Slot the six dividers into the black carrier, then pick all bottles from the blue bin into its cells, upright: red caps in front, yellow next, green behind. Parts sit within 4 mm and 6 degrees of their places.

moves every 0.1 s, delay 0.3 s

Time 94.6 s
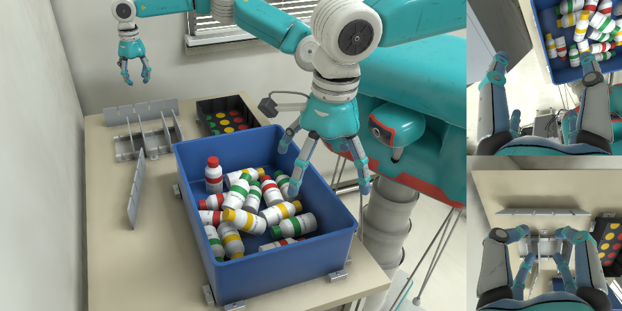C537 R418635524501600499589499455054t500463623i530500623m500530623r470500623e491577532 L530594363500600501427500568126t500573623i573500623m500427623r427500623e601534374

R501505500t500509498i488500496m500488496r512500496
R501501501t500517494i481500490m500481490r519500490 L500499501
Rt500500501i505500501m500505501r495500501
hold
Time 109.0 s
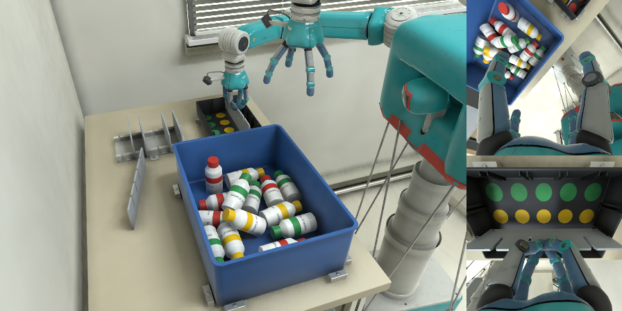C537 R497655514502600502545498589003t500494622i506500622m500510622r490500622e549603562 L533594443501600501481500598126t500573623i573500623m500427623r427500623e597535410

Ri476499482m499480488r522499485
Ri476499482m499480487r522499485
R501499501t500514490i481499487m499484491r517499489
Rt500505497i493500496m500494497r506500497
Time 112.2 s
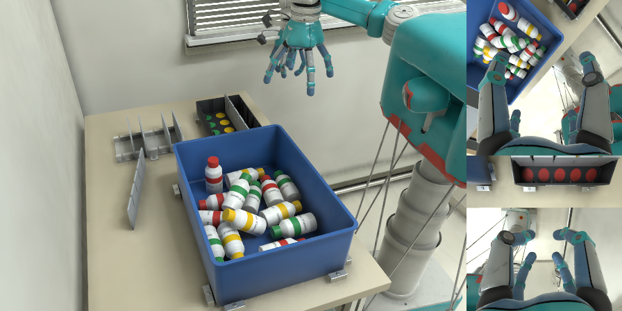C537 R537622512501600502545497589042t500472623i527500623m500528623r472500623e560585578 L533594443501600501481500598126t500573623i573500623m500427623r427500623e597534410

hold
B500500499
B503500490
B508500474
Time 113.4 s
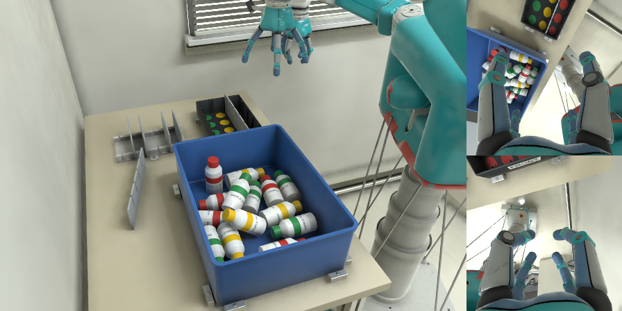C537 R545621535502600502567497574042t500472623i527500623m500528623r472500623e580584592 L521594469501600500507500600126t500573623i573500623m500427623r427500623e576534420

B506487493
B510487479
R501499501 L500500501 B515487467
B520485462
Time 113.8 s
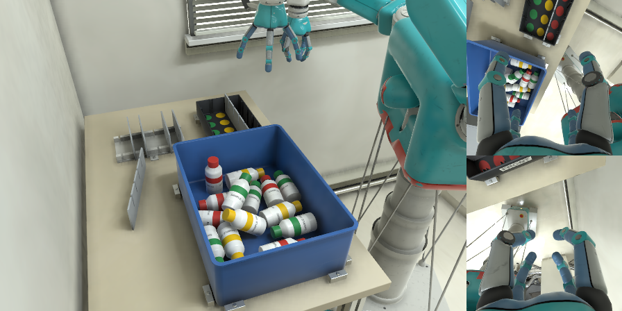C537 R544621537502600501569497572042t500472623i527500623m500528623r472500623e584584594 L519594472501600500510500600126t500573623i573500623m500427623r427500623e570534422

L500499501 B524484461
B527483456
R500499501 L500499501 B530482450
B531480447
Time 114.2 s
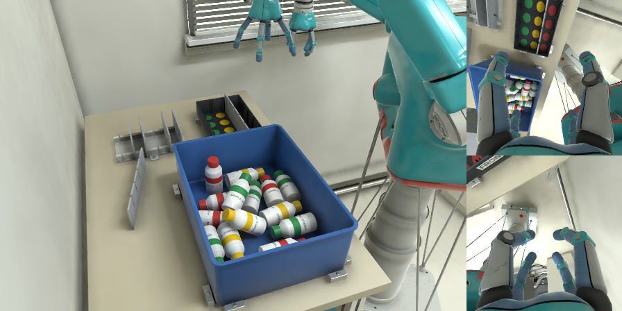C537 R551621549502600501579497561042t500472623i527500623m500528623r472500623e596584599 L516594489501600500524500597126t500573623i573500623m500427623r427500623e561534430

B531478444
B531477445
B530474449
B528473453
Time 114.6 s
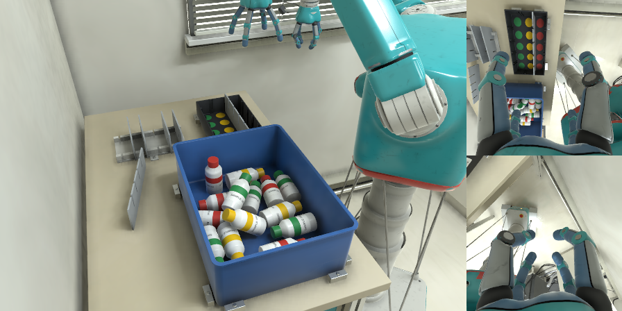C537 R559621566503600501590497543042t500472623i527500623m500528623r472500623e613584604 L512594514501600500544500590126t500573623i573500623m500427623r427500623e545534446

B525471460
B521469470
B517467481
B512466492
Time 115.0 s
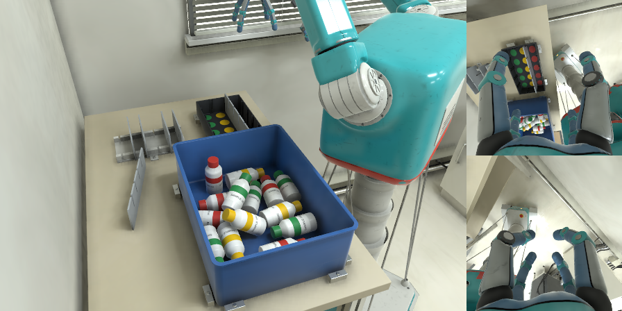C537 R569621580503600500597497523042t500472623i527500623m500528623r472500623e631584606 L512594539501600500562500578126t500573623i573500623m500427623r427500623e530534467

R500499499 B507465504
hold
L501497497
hold
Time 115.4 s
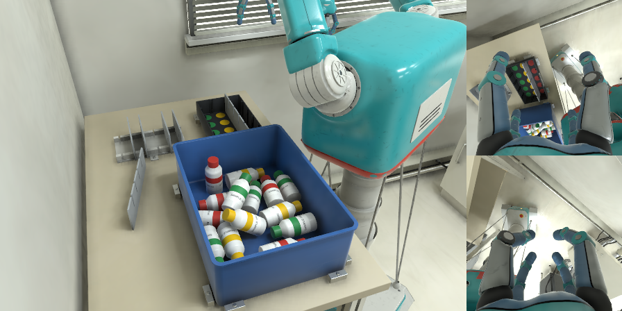C537 R575622587503600499599497513042t500472623i527500623m500528623r472500623e641584606 L514595553501600500570500571126t500573623i573500623m500427623r427500623e523534480

hold
hold
hold
hold
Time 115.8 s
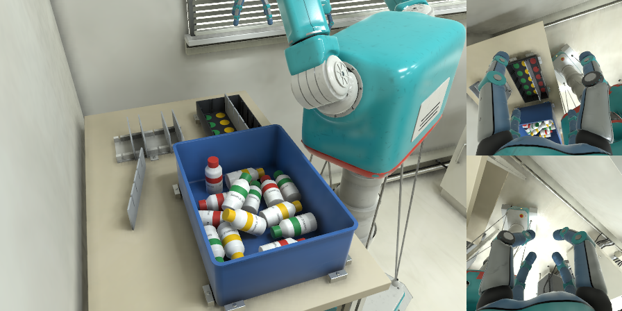C537 R571622586503600500599497516042t500472623i527500623m500528623r472500623e637584608 L511594550501600500568499574126t500573623i573500623m500427623r427500623e523534479

hold
hold
L501499499
L498500495500499500500t500493500i493500500m500507500r507500500 B500500500
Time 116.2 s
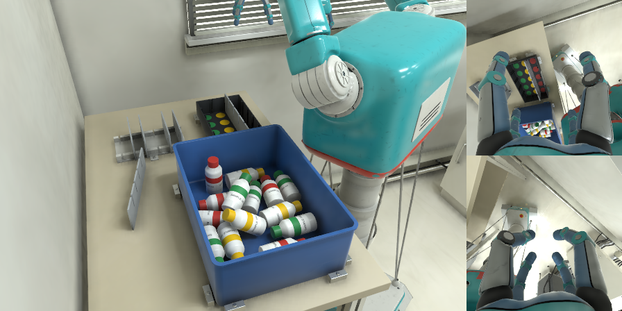C537 R571621586503600500599497516042t500472623i527500623m500528623r472500623e637584608 L511594550501600500568500574126t500573623i573500623m500427623r427500623e523534479

L493502487500495500500t500488500i488500500m500512500r512500500e491493489
L485505476500490500500t500488500i488500500m500512500r512500500e482489478
L478508463500486500500t500491500i489500500m500511500r511500500e471487467
L474511454500483500500t500494500i489500500m500511500r511500500e464489460
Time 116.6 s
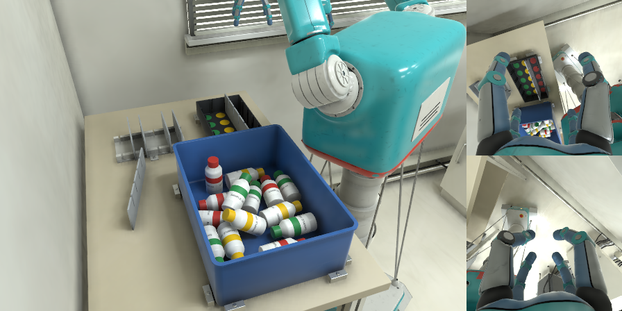C537 R570621587503600500599497517042t500472623i527500623m500528623r472500623e636584608 L510595549501600500566500575125t500569624i569500624m500431624r431500624e522534478

L470513452500481500500t500495500i489500500m500511500r511500500e460495456
L469514451500481500500t500495500i489500500m500511500r511500500e458501454
L470513451500481500500t500494500i489500500m500511500r511500500e457507453
L470513450499480500500t500493500i489500500m500511500r511500500e458513452
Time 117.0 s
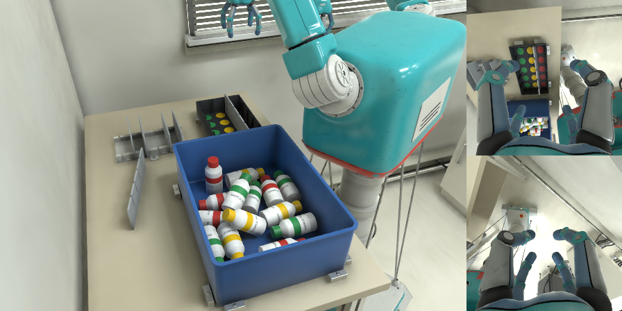C537 R571621586503600500599497516042t500472623i527500623m500528623r472500623e637584608 L500599533501600500549500587099t500557624i555500624m500445624r445500624e511529466

L470514450499480500500t500492500i488500500m500512500r512500500e464517452
L470513451499481500500t500491500i488500500m500512500r512500500e470518451
L470513450499481500500t500491500i488500500m500512500r512500500e474521450
L470513450500481501500t500490500i494500500m500506500r506500500e477525450
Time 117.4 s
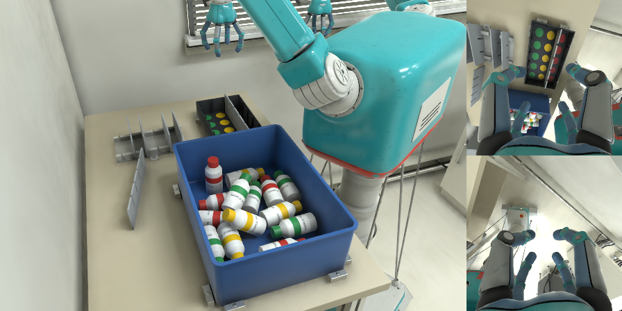C537 R571621586503600500599497516042t500472623i527500623m500528623r472500623e637584608 L487606512501600500521500598079t500550624i543500624m500457624r457500624e493531445

L470513451500481501500t500488500i494500500m500506500r506500500e483526451
L470513451499481500500t500487500e488527453
L471514451499481500500t500494498i488500497m500512497r512500497e492530454
L471513450499480500500t500497500i498500500m500502500r502500500e497529455
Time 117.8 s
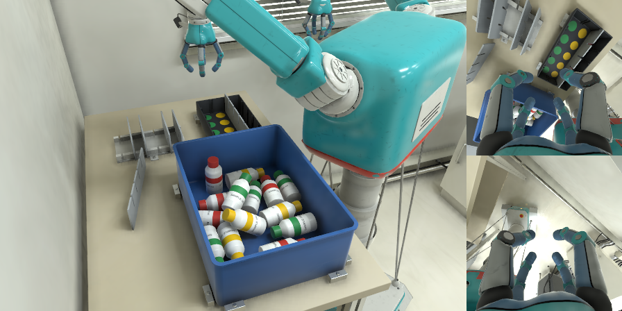C537 R571621586503600500599497516042t500472623i527500623m500528623r472500623e637584608 L473612491500600501493499600057t500539624i531500624m500469624r469500624e481541423

L470513450499480500500t500498500e501527457
L470513450500481501500e504527460
L470513451500481501500i502500500m500498500r498500500e507525464
L470513451499481500500
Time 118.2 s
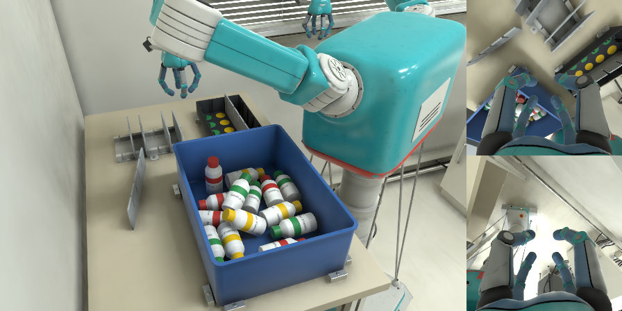C537 R571621586503600500599497516042t500472623i527500623m500528623r472500623e637584608 L460618469501600500464500593041t500530623i525500623m500475623r475500623e477553402

L470513451499481500500
L472517454500482500500
L477524462500485501500
L484530473499490501500
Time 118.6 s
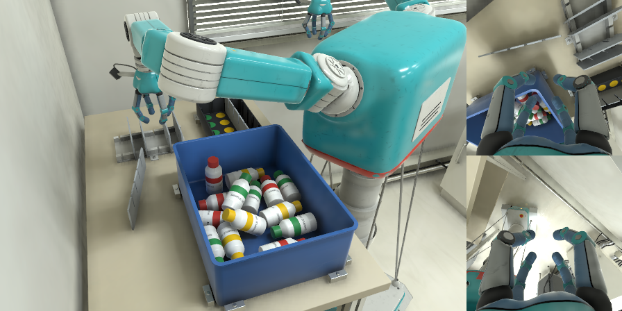C537 R571621586503600500599497516042t500472623i527500623m500528623r472500623e637584608 L446624449501600500439500579042t500528623i527500623m500473623r473500623e480564386

R500499500 L493532487
L499529496500499500500
L501519500
L501509500
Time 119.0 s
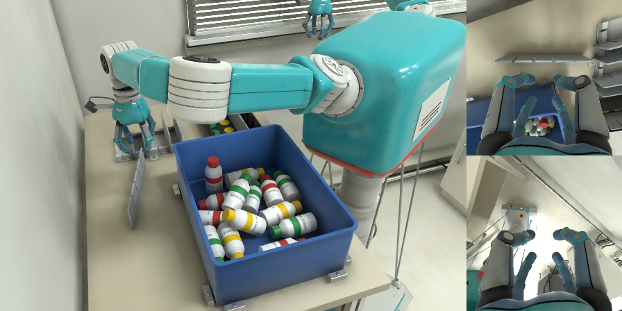C537 R571621586503600500599497516042t500472623i527500623m500528623r472500623e637584608 L437636434500600500425500566042t500528623i527500623m500473623r473500623e483569379

L501503500
hold
hold
L500499500
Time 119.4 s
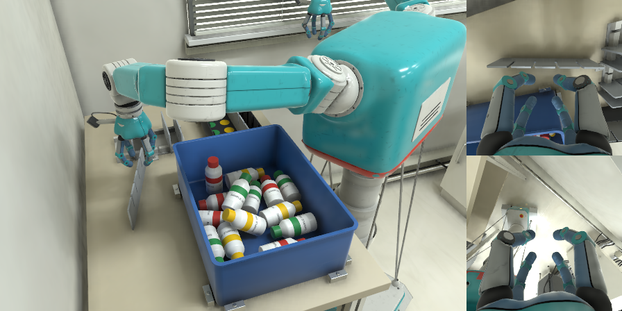C537 R571621586503600500599497516042t500472623i527500623m500528623r472500623e637584608 L437643434500600500425500566042t500528623i527500623m500473623r473500623e482570380

hold
hold
hold
hold
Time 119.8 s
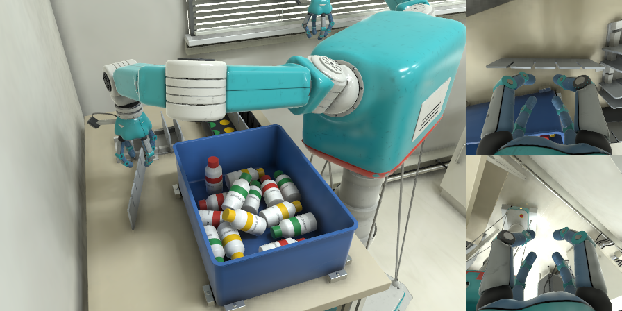C537 R571621586503600500599497516042t500472623i527500623m500528623r472500623e637584608 L437644434500600500425500566042t500528623i527500623m500473623r473500623e482570381

L501498499
L501497499
hold
hold
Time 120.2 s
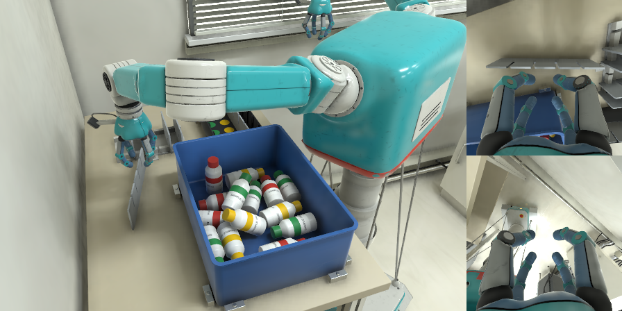C537 R571621586503600500599497516042t500472623i527500623m500528623r472500623e637584608 L437644434500600500425500566042t500528623i527500623m500473623r473500623e482570381

hold
L497506499t500495500i495500500m500505500r505500500
L494513499
L492517499t500494500
L491518500500501501500t500494500i495500500m500505500r505500500
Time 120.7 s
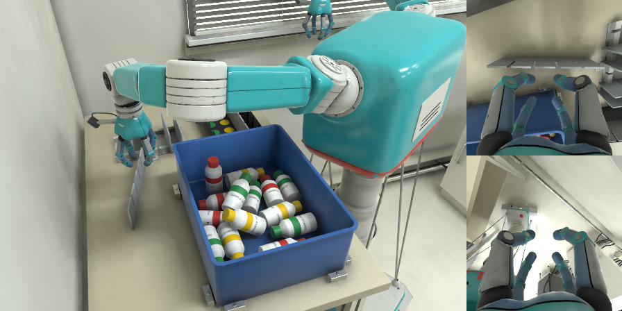C537 R571621586503600500599497516042t500472623i527500623m500528623r472500623e637584608 L437643434500600500425500566042t500528623i527500623m500473623r473500623e482570380

L493518500t500495500i495500500m500505500r505500500e493505507
L496517500t500495500i495500500m500505500r505500500e494507505
L499515499t500495500i495500500m500505500r505500500e495506504
L500512499500500500500t500495500i495500500m500505500r505500500
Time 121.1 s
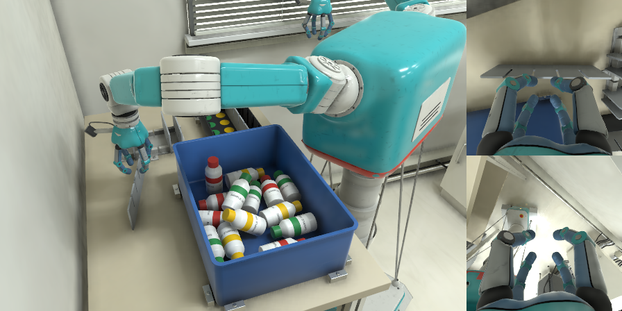C537 R571621586503600500599497516042t500472623i527500623m500528623r472500623e637584608 L434650434500600500425500566031t500522623i523500623m500477623r477500623e479570384

L501507499t500495500i495500500m500505500r505500500
Lt500495500i495500500m500505500r505500500
Lt500495500i495500500m500505500r505500500
Lt500495500i495500500m500505500r505500500
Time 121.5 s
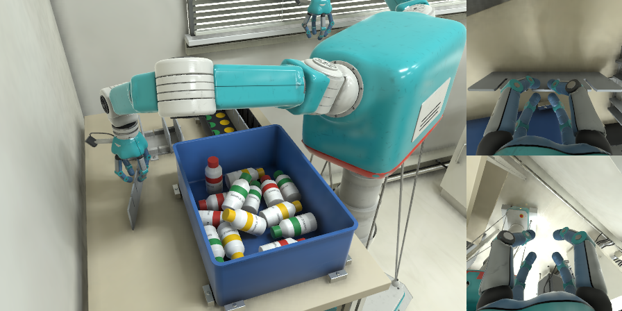C537 R571621586503600500599497516042t500472623i527500623m500528623r472500623e637584608 L433657434500600500425500566019t500515623i517500623m500483623r483500623e477573386

L500499500t500494500i494500500m500506500r506500500
Lt500499500i494500500m500502500r502500500
Lt500500499i494500499m500501499r500500499
L501498499t500492495i490500494m500512494r511500494
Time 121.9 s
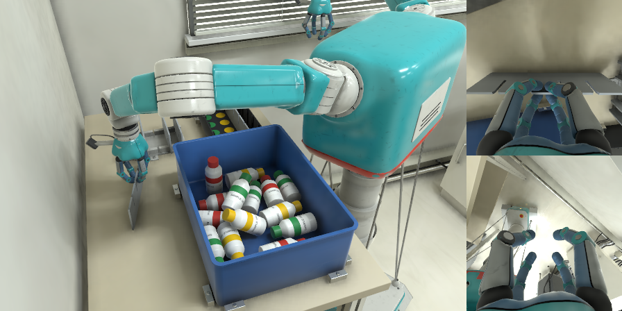C537 R571621586503600500599497516042t500472623i527500623m500528623r472500623e637584608 L433658434500600500425500566009t500510624i512500623m500488624r488500624e477573386

L501490499t500484491i482500487m500521487r521500487
L501480500t500480487i476500481m500528481r528500481
L501473500t500481488m500526482r526500482
L500469500i477500483
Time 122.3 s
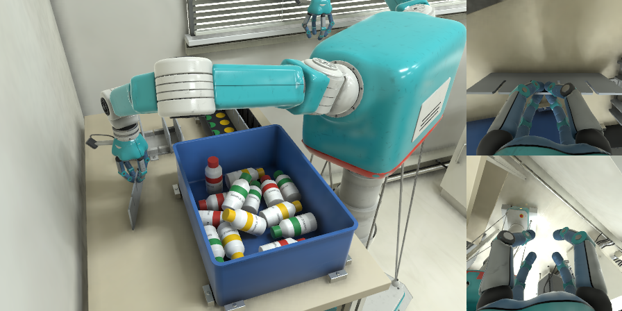C537 R571621586503600500599497516042t500472623i527500623m500528623r472500623e637584608 L433658434500600500425500566007t500509624i508500624m500489624r489500624e477573386

L500461500
L500452501
L501444500
L502442502
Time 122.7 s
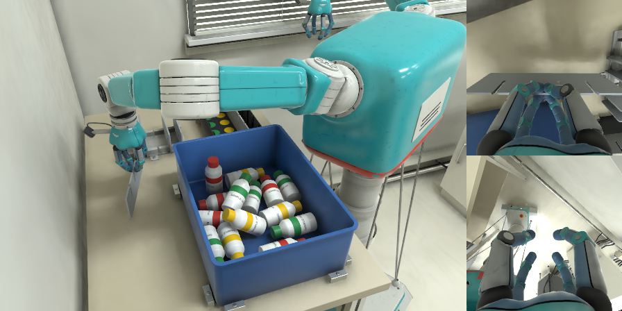C537 R571621586503600500599497516042t500472623i527500623m500528623r472500623e637584608 L433648434500600500425500566002t500507623i507500623m500491623r491500623e479572383

L508447511500499499500
L516457524500497499500
L525474537500496500500
L532490546500496500500e492487519
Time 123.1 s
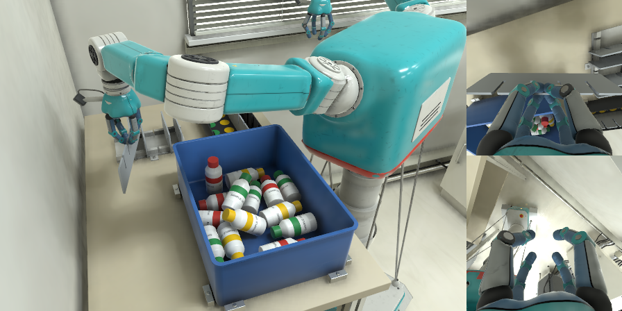C537 R571621586503600500599497516042t500472623i527500623m500528623r472500623e637584608 L433626434499600500425500566002t500507623i507500623m500491623r491500623e482570381

L534498549500495500500
L535499550500495500500
L535499551500495500500
L535499550500495500500
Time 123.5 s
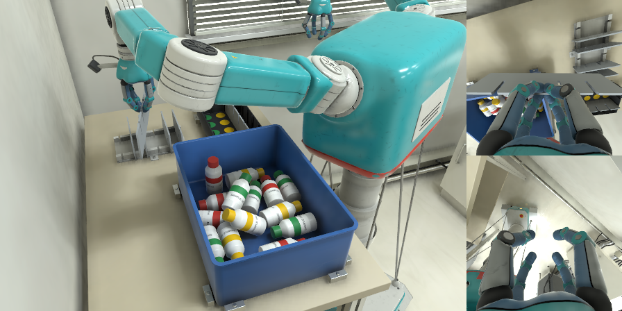C537 R571621586503600500599497516042t500472623i527500623m500528623r472500623e637584608 L443614449500600500422500563002t500507623i507500623m500491623r491500623e479565386

L535499550501495500500e492483539
L535498550501495500500
L535498550501495500500
L535499550501495500500
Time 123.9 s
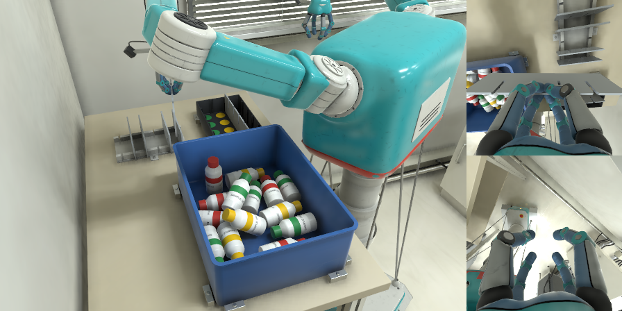C537 R571621586503600500599497516042t500472623i527500623m500528623r472500623e637584608 L458614470500600499417500556002t500507623i507500623m500491623r491500623e474559400

L535499550500495500500
L533501547500495500500e505489551
L527513538501496500500e505495542
L519526525
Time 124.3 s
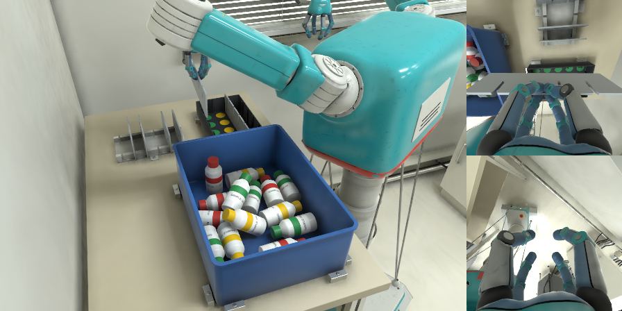C537 R571621586503600500599497516042t500472623i527500623m500528623r472500623e637584608 L473614492500600500414500550002t500507623i507500623m500491623r491500623e472553420

L509535512
L502537503
L501537499
L501533498
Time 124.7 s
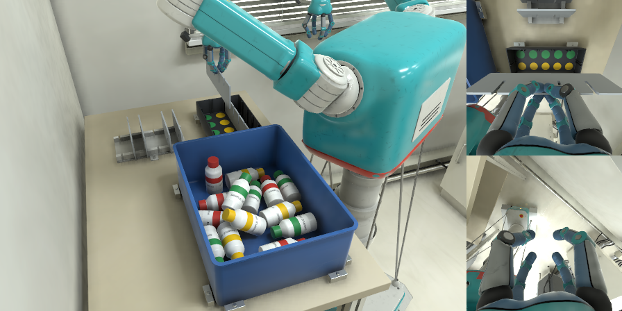C537 R571622586503600500599497516042t500472623i527500623m500528623r472500623e637584608 L485621509500600500411500545002t500507623i507500623m500491623r491500623e474551439

L500523499
L500512499
L501505499
hold
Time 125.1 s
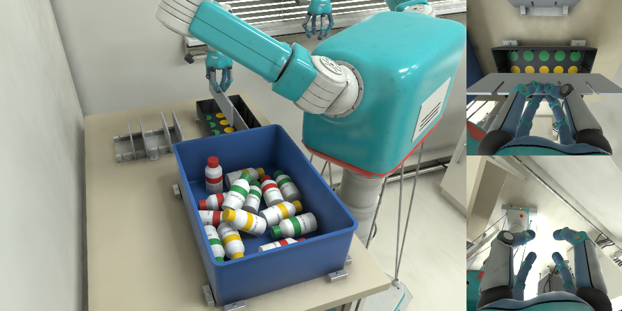C537 R571621586503600500599497516042t500472623i527500623m500528623r472500623e637584608 L485637510500600500411500545002t500507623i507500623m500491623r491500623e471558443

hold
L500499500
hold
hold
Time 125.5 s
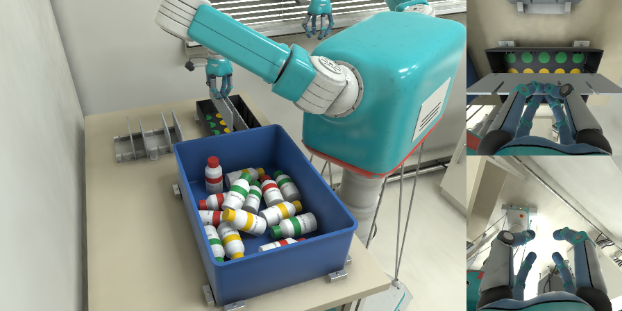C537 R571621586503600500599497516042t500472623i527500623m500528623r472500623e637584608 L485641510500600500411500545002t500507623i507500623m500491623r491500623e470559444

L502502498500499499500t500483489i477501483m499525482r524501483
L503506497i477501483m499525482r524501483
L502507498i477501483m499525482r524501483
L501506499i477501483m499525482r524501483
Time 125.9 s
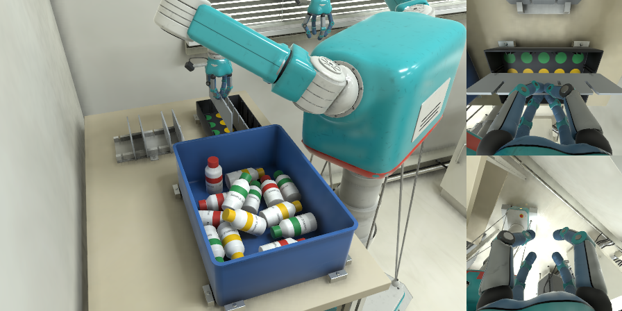C537 R571621586503600500599497516042t500472623i527500623m500528623r472500623e637584608 L485641510500600500411500545002t500507623i507500623m500491623r491500623e470560444

L501505499501500500500i477501483m499525482r524501483
L501504499i477501483m499525482r524501483
L500502499i477501483m499525482r524501483
Li477501483m499525482r524501483
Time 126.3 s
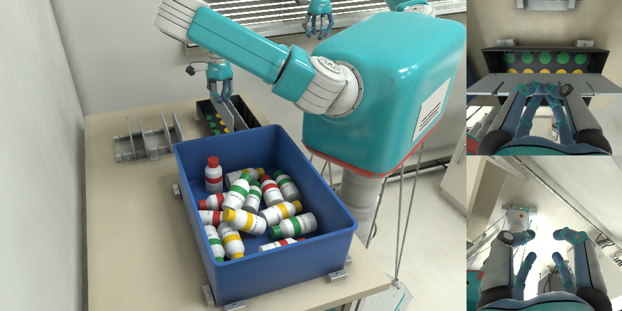C537 R571621586503600500599497516042t500472623i527500623m500528623r472500623e637584608 L486644509501600500410501545002t500507623i507500623m500491623r491500623e470561445

L501499500i477501483m499525482r524501483
Li477501483m498525482r524501483
Li477501483m498525482r524501483
Li477501483m498525482r524501483
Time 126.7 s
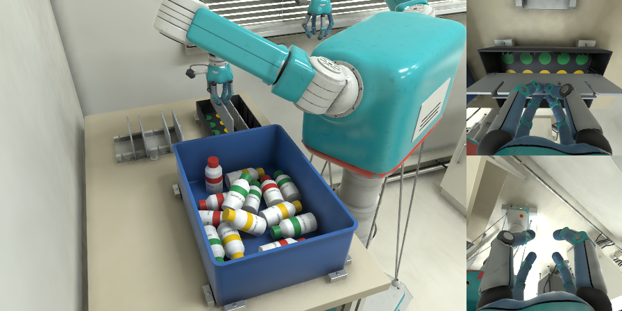C537 R571621586503600500599497516042t500472623i527500623m500528623r472500623e637584608 L486646509501600501411501545002t500507623i507500623m500491623r491500623e469562445

L500500500i477501483m498525482r524501483
L501506500t499483489i477501483m498525482r524501483
L501513499t499483489i477501483m498525482r524501483e500504507
L501518499t499483489i477501483m498525482r524501483
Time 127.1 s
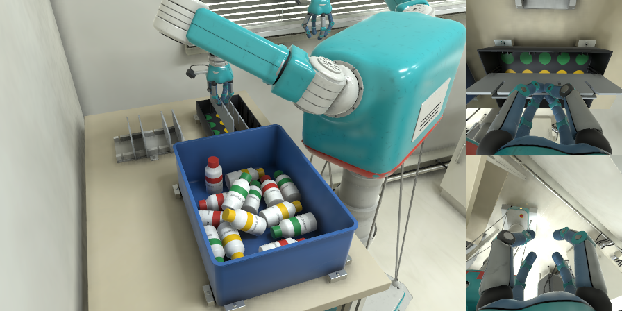C537 R571621586503600500599497516042t500472623i527500623m500528623r472500623e637584608 L486646509501600501410501545002t500507623i507500623m500491623r491500623e469562445

L500519499500500500500t499483489i477501483m498525482r524501483
L500517499t499483489i477501483m498525482r524501483
L501513499t499483489i477501483m498525482r524501483
L501507500t499483489i477501483m498525482r524501483
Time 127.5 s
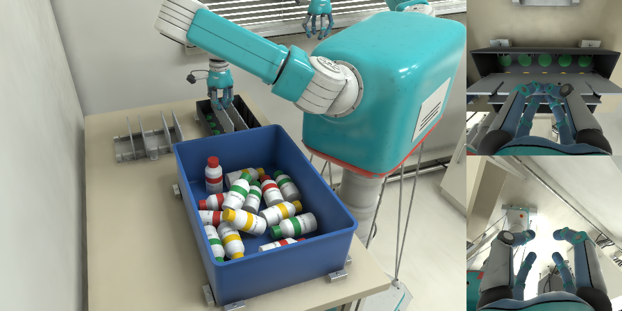C537 R571621586503600500599497516042t500472623i527500623m500528623r472500623e637584608 L486651509501600501411501545002t500507623i507500623m500491623r491500623e469564447

Lt499483489i477501483m498525482r524501483
Lt499483489i477501483m498525482r524501483
Lt499483489i477501483m498525482r524501483
Lt499487492i482501487m498519487r519501488
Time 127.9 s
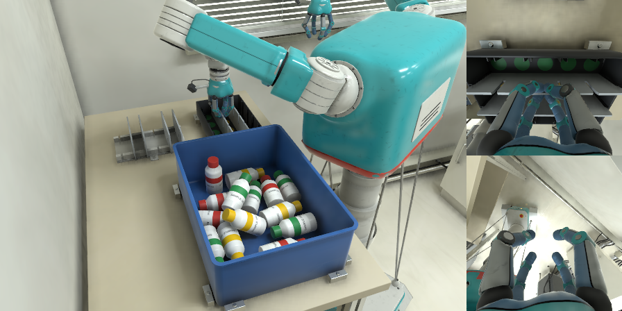C537 R571622586503600500599497516042t500472623i527500623m500528623r472500623e637584608 L486658509502600501411501545002t500507623i507500623m500491623r491500623e468567449

Lt500495498i493500497m499507497r507500497
Lt500501500i501500500m500499500r499500500
Lt500502500i502500500m500498500r498500500
Lt500503499i503500499m500497499r497500499
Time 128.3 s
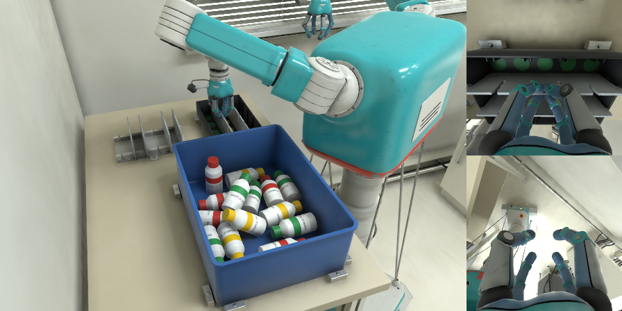C537 R571621586503600500599497516042t500472623i527500623m500528623r472500623e637584608 L486657509502600501411501545002t500507623i508500623m500491623r491500623e468567449

Lt500504499i504500499m500496499r496500499
Lt500513500i513500500m500488500r487500500
Lt500520500i520500500m500481500r480500500
Lt500515500i515500500m500486500r486500500
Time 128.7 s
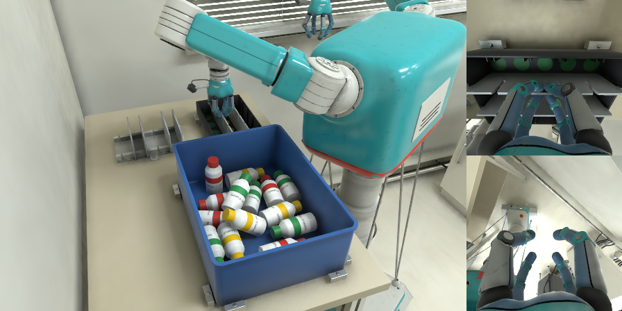C537 R571621586503600500599497516042t500472623i527500623m500528623r472500623e637584608 L486657509502600501411501545008t500510623i510500623m500489623r488500623e468567449

Lt500507500i509500500m500492500r493500500
hold
hold
hold
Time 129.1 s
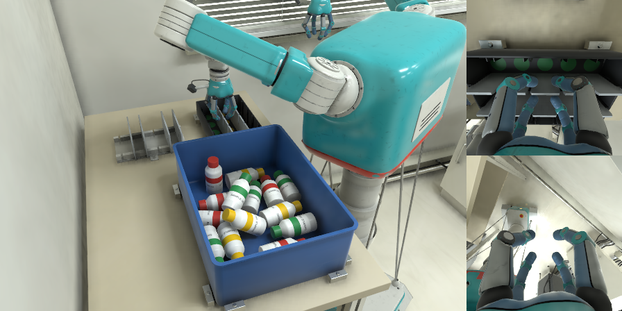C537 R571621586503600500599497516042t500472623i527500623m500528623r472500623e637584608 L486658509502600501410501545039t500527623i525500622m500474623r473500623e468567449

L500497499i500500501
L500495499
L501486500
L499477499
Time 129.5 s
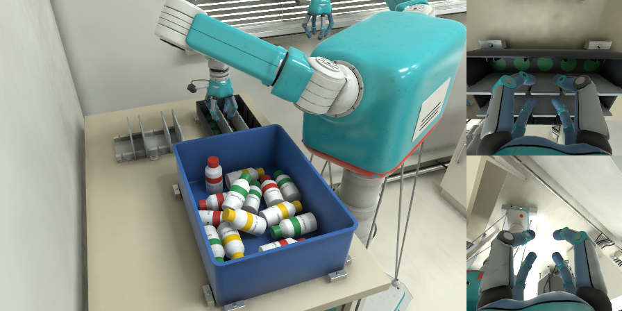C537 R571621586503600500599497516042t500472623i527500623m500528623r472500623e637584608 L486658509502600501411501545042t500528623i528500622m500472623r472500623e468567449

L491468496
L480466492
L464477487
L451490483
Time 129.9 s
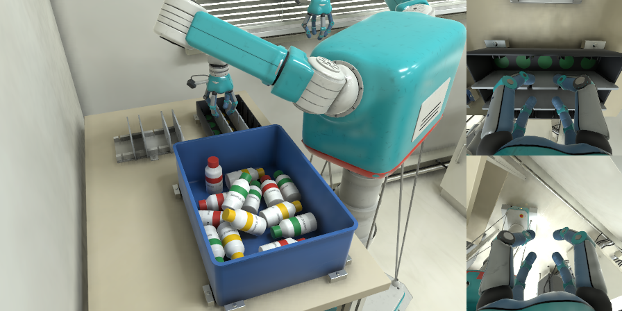C537 R571621586503600500599497516042t500472623i527500623m500528623r472500623e637584608 L486652509501600501411501545042t500528623i528500623m500472623r472500623e469565447

L444497481499501500500
L443497480e496507482
L445497480
L445497480500500501500
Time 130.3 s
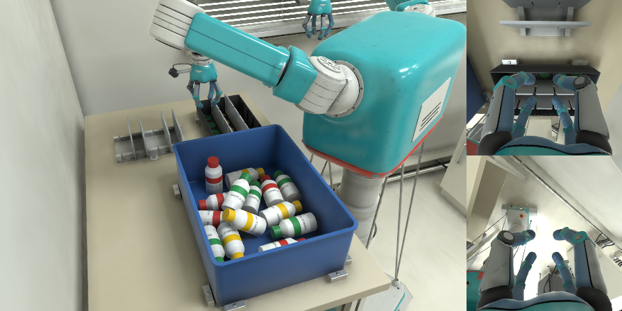C537 R571621586503600500599497516042t500472623i527500623m500528623r472500623e637584608 L471643504502600501411501545042t500528623i528500623m500472623r472500623e467563437

L444497480
L446497481
L454497484
L465497488499500502500
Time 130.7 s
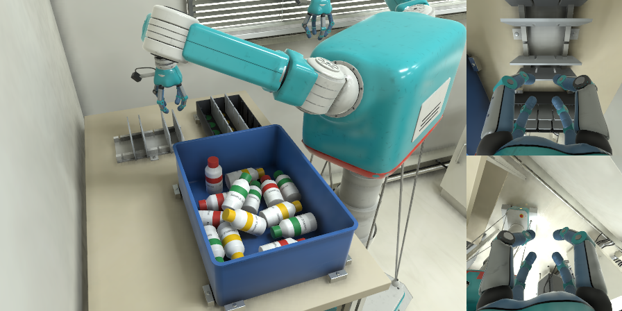C537 R571621586503600500599497516042t500472623i527500623m500528623r472500623e637584608 L446642496501600500411501545042t500528623i528500623m500472623r472500623e465567430

L478497492
L488498495
L494499497
hold
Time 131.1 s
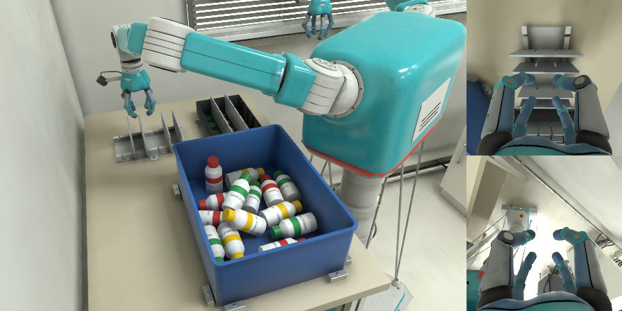C537 R571621586503600500599497516042t500472623i527500623m500528623r472500623e637584608 L426642490501600500411501545042t500528623i528500623m500472623r472500623e464572430

hold
hold
L497505498t500495500i494500500m500504501r504500501
L493512497
